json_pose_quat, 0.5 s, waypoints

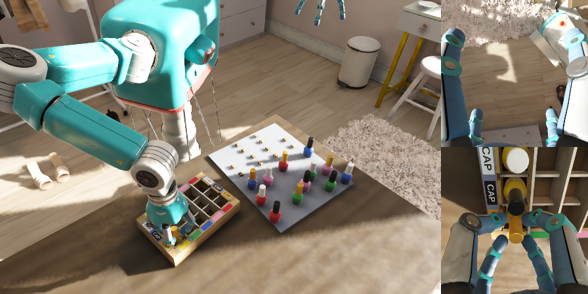R 282 -580 72, 3 1 -100, 94 33 3, 28, tips 0 -20 124, 20 0 123, 0 21 123, -20 0 123. L 476 194 302, 0 0 -100, 0 -100 0, 126, tips 0 73 123, 73 0 123, 0 -73 123, -73 0 123. Base. Camera 518 -907 692, -25 69 -68, 94 33 -1
{"right": {"position": [0.282, -0.580, 0.072], "rotation": [0.012, 0.578, 0.816, 0.013], "gripper": 0.028, "thumb": [0.000, -0.020, 0.124], "index": [0.020, 0.000, 0.123], "middle": [0.000, 0.021, 0.123], "ring": [-0.020, 0.000, 0.123]}, "left": {"position": [0.476, 0.194, 0.302], "rotation": [0.000, -1.000, 0.000, 0.001], "gripper": 0.126, "thumb": [0.000, 0.073, 0.123], "index": [0.073, 0.000, 0.123], "middle": [0.000, -0.073, 0.123], "ring": [-0.073, 0.000, 0.123]}, "base": [0.000, 0.000, 0.000]}

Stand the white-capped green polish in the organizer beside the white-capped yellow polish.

{"right": {"position": [0.294, -0.566, 0.107], "gripper": 0.029, "thumb": [0.000, -0.022, 0.124], "middle": [0.000, 0.022, 0.123], "ring": [-0.021, 0.000, 0.123]}}
